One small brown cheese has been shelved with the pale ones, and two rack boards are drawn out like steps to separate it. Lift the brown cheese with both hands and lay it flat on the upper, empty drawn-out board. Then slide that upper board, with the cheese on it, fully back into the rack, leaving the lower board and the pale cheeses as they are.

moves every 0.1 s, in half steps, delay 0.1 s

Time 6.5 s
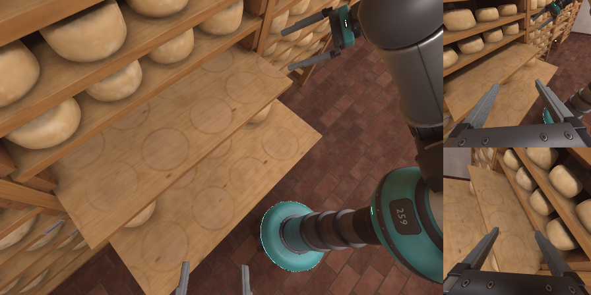C566 R546601362419558506479462590080e555538312 L503598241506549587600498494080e555601169

hold
R500504500 L500504500
R500514500e500514500 L500514500e500514500
R500528500e500530498 L500530500e500530500
R500542500e500540500 L500542500e500542500
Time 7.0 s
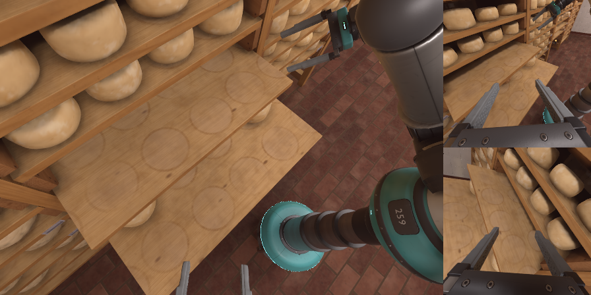C566 R546603362419558506479462590080e555539312 L503600241506549587600499494080e555602169

R500550500e499544504 L500550500e502546500
R500550500e499544504 L500550500e502546500
R500546500e498544502 L500546500e502542500
R500542500e500542500 L500540500e500540500
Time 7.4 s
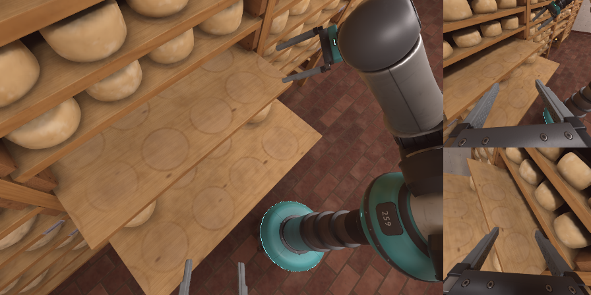C566 R546613362419558506479462590080e555549313 L503611241506549587600498494080e556612169

R500540500e500542498 L500540500e500540500
R500540500e500542500 L500540500e500542500
R500540500e500540500 L500540500e500540500
R500540500e500540500 L500540500e500540500
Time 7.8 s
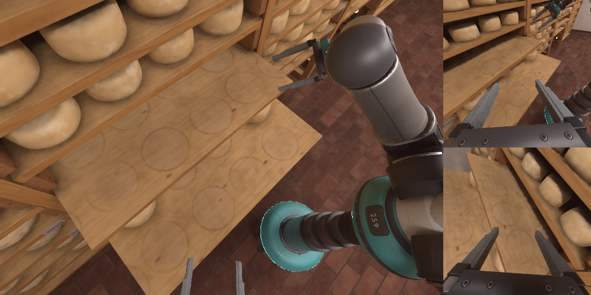C566 R546623362419558506479462590080e554558313 L503620241506549587600498494080e556621169

R500540500e500540500 L500540500e500540500
R500538500e500538498 L500538500e500540500
R500534500e501538496 L500534500e498536500
R500522500e503532491 L500524500e496530503
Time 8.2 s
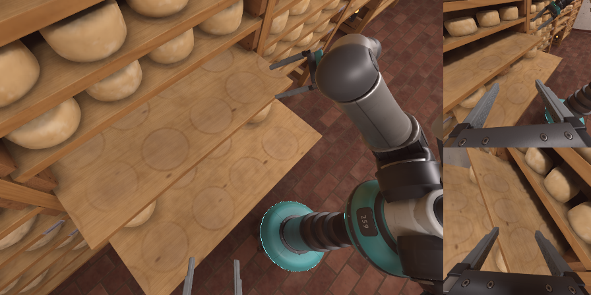C566 R546631362419558506479462590080e554567313 L503629241506549587600498494080e556629169

R500510500e503516493
hold
hold
R500500500
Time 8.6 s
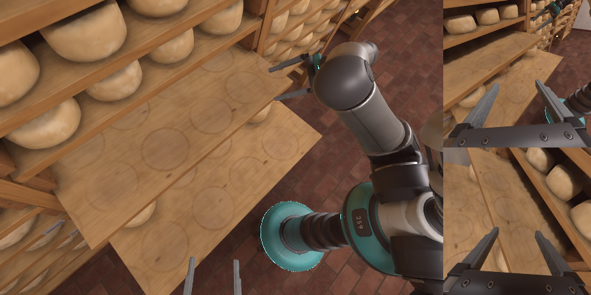C566 R546633362419558506479462590080e555571312 L503630241506549587600499494080e555633169

hold
R502500500 L500502500
R507492503501506496500e510486482 L500504502
R513480506504512489495e518476461 L499508504500498500495
R521470507506516485500e511482440 L497512505
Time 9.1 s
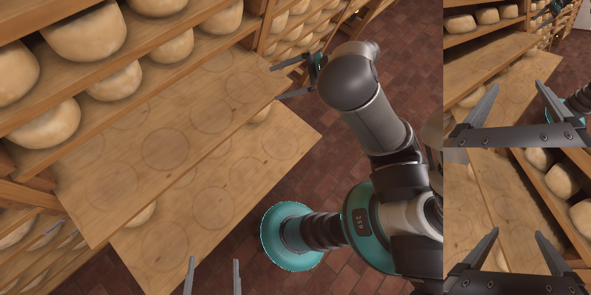C566 R547632363420560509481461590080e556570311 L503631242506549587600498494078e555634169

R526462508507520481493 L495516505500496502496
R527454508511524478500 L493520509500496502500
R525452506513524480500 L493518509502496502500
R515470504508516487500e482532460 L497512507
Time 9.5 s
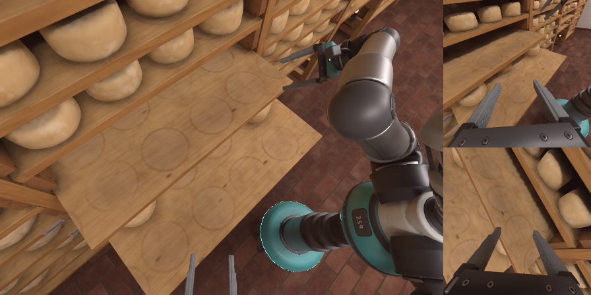C566 R552623364432569525489457590071e557569296 L502635243503549587600499497071e556635169

Re468540501
R500502502e464540519
Re467540525
R502492500504504499495e472540514 L498504500500498500495
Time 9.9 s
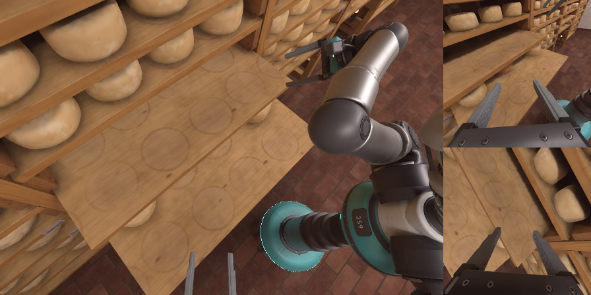C566 R553621365437571529492456589071e552576293 L501635244502548588600500497071e556637169

R509472503511512490500e478542485 L495512507500496500500
R514452500516520484491e486542460 L493522509500494502494
R512444496520524483500e487550453 L492526511500494502500
R505442493524524484493e483564464 L490526516500494502493
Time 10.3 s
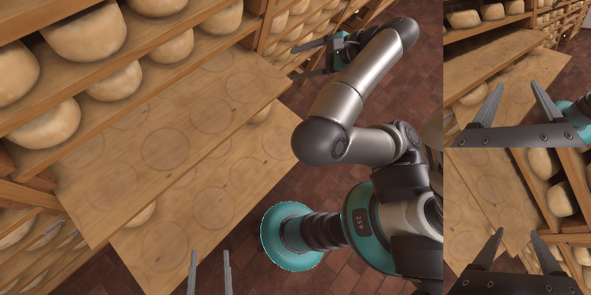C566 R556613365446573542497449586060e547585290 L500639245499548588600501501060e557638169

R497442490528520486500e479576479 L489530518502494502500
R485446484530516487492e478586487 L489532518503492504492
R474448478533512491500e483588492 L489534518501492504500
R466452473536508495493e488588500 L489534520501492504493
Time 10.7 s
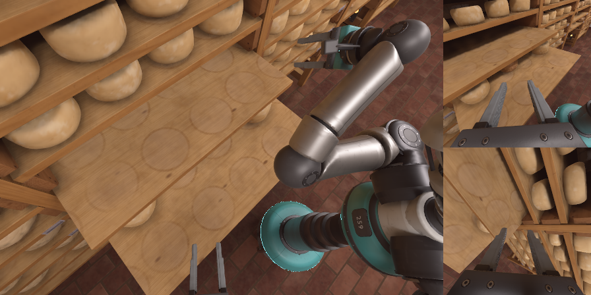C566 R554601362461566564503431573045e543601285 L498645249493547588600503506045e558642169

R457460470536502499500e490590501 L487534520502492502500
R449466467536498501493e499588496 L487532520502492502493
R442474462537494503500e505592503 L487532520500492502500
R440480460537490503493e509588509 L489532520501492504493
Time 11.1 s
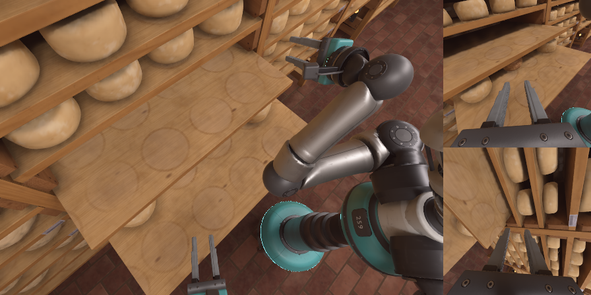C566 R544593355463547581503414551031e541621284 L495653253488546588599504512031e559646170

R438490461535486505500e515586516 L489530520503492504500
R435498457533484505493e520588515 L489532520502492502493
R435504455533482505500 L487528520500492502500
R435510455531480505493 L487528520501492504493
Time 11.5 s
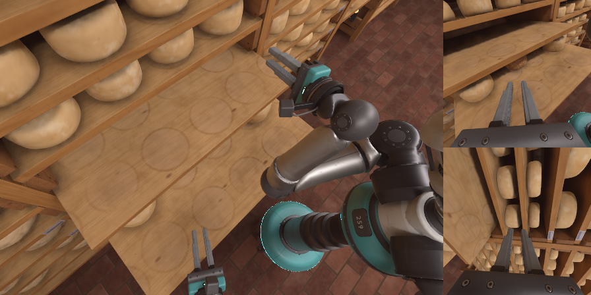C566 R530591346454523586502404527017e544640287 L492660258481545587598506518017e560649172

R437516455529478508500e540586522 L487528520503492504500
R437524455529478508497e542586548 L489530520502492502496
R437534455529476506500e552586549 L487530522500492502500
R440544452527474504495e563582541 L487528522501492504495
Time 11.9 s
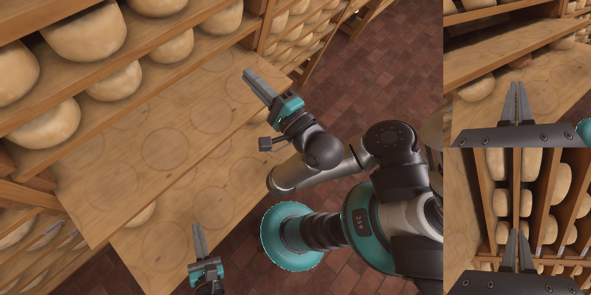C566 R516595336440501580504400505004e553660292 L490666262475543587597507524002e561653174

R444554450525472504500e573578544 L487530522503490504500
R449564453523470503500 L487532524502490502500
R453578454523470503500 L486532526500492502500
R463588457518470501500 L484532527501492504500
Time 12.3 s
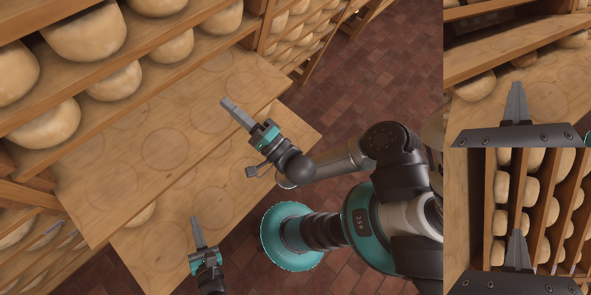C566 R505608326425486565508401488000e569677301 L487672268469542585595509530000e561657178

R474600461514472498500e600544562 L484534527503490504500
R487604470509474495500e600532560 L485530524502490502500
R500606476503476493500e600522550 L485526522500492502500
R511608482499480492500e599514540 L487526522500492502500
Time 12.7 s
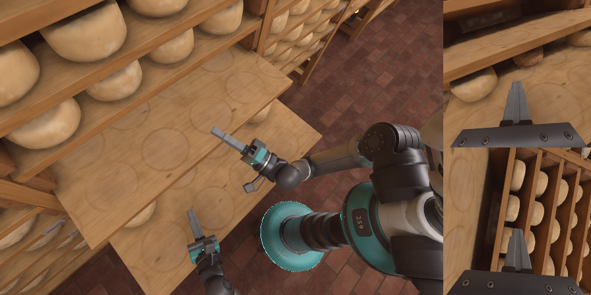C566 R500630318413482547510402480000e591687314 L483679273462540583592511537000e560661183

R521608489497484490500e596506534 L489526520500492502500
R528606496492486489500e593498529 L489524520503492504500
R536606499488488488500e591492525 L489520518503494504500
R543604504488490486500e588488521 L490520518500494502500
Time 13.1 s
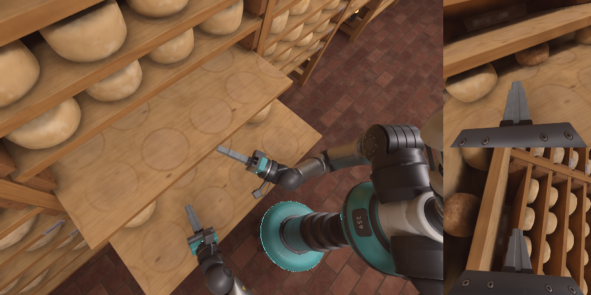C566 R505653316407490536505401485000e612688322 L481685278457538582590512542000e560663187

R548602507485494484500e586482518 L490518516
R552596508484496484500 L492516515500496502500
R550586511485496484500 L492514513500494502500
R546578511486498486500 L496514511
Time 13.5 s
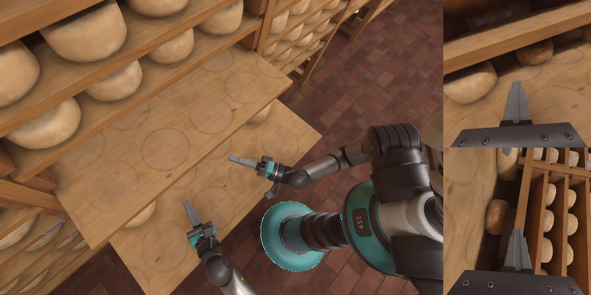C566 R516675317405505532494400496000e631685325 L479688281454538580588513545000e560665191

R536560509488500488500 L495510507500496500500
R527542506493500491500 L495508505
R513518504495500497500
R502504502
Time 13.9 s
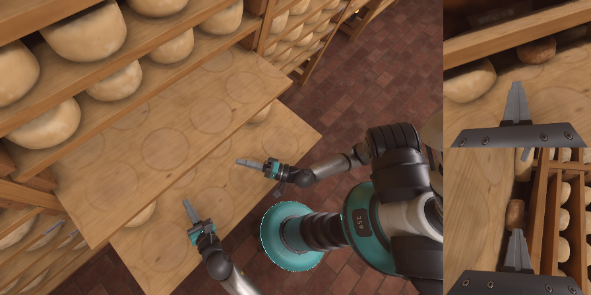C566 R523686319406514530486401504000e642680326 L478690283452538579587513547000e560666193

hold
R500500500
hold
L500498500e487480484
L500498502502500502500e476462473
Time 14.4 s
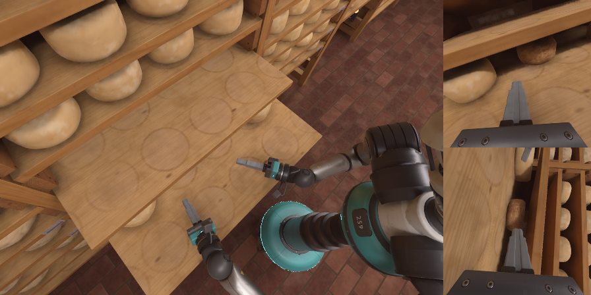C566 R523686319406514530487401504000e642680326 L478690283452538579587513547000e560666194

L500500500e474456476
L502500500500500500500e475456481
Le475454483
Le474456490
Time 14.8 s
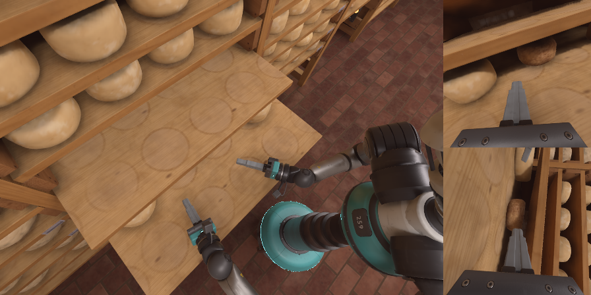C566 R523686319406514530487401504000e642680326 L478690283451537579587514547000e555657189

Le477456493
L500500500e477458497
Le482464499
Le486472500
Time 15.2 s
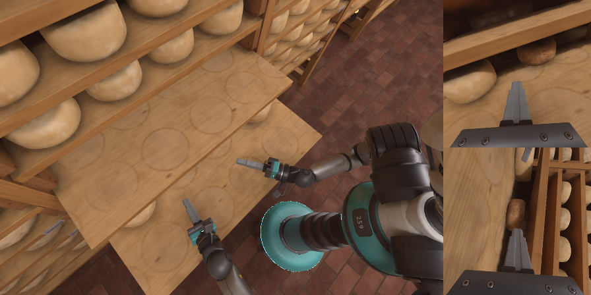C566 R523686319406514530487401504000e642680326 L478690283451537579587514547000e549648187

Le490482501
Le494488503
Le496492503
hold
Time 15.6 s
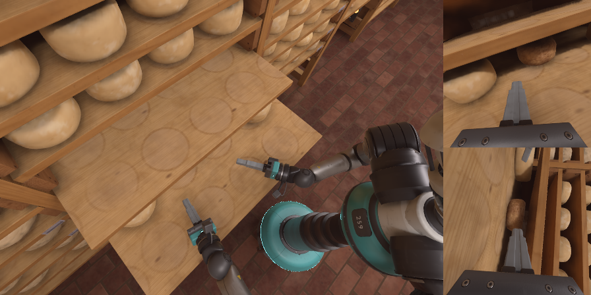C566 R523686319406514530487401504000e642680326 L478690283451537579587513547000e547643187

Le498496500
hold
L500500500e498494500
Le496494503
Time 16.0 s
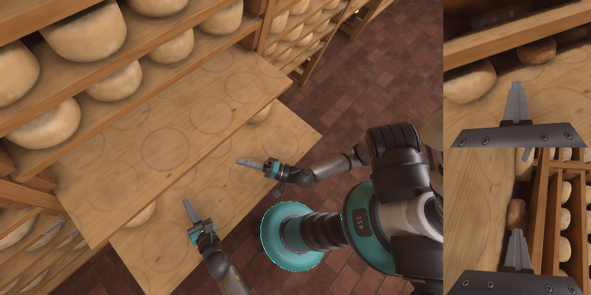C566 R523686319406514530487401504000e642680326 L478690283451537579587514547000e547642187

hold
hold
hold
hold
R486502516500502500500e494508485 L493504507502498500500
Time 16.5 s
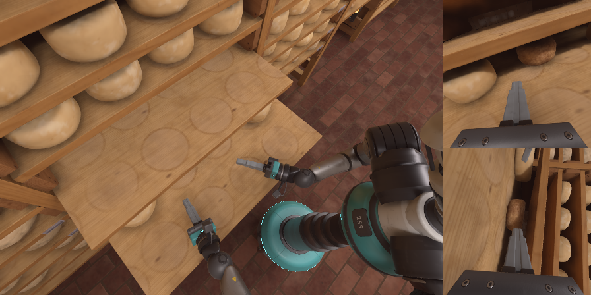C566 R523686319406514530487401504000e642680326 L478690283451537579587514547000e546642187

R470506533500504502500e486516472 L484508516504498501500e497518523
R460510544501506504500e477520467 L478512526504496501500e499528533
R455510551501508506500e469520466 L474512532507494503500e500534542
R452510558e462520473 L475512534507494503500e503536544
